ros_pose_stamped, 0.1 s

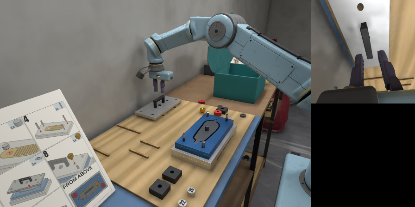R 719 -164 109, 0 1 -100, -100 0 0, 25. Camera 194 570 432, 54 -74 -40, -82 -57 -5
pose: {position: {x: 0.7190, y: -0.1645, z: 0.1087}, orientation: {x: -0.707, y: 0.707, z: 0.005, w: 0.005}}
gripper: {position: 0.0247}

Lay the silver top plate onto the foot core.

pose: {position: {x: 0.7190, y: -0.1645, z: 0.1047}, orientation: {x: -0.707, y: 0.707, z: 0.005, w: 0.005}}
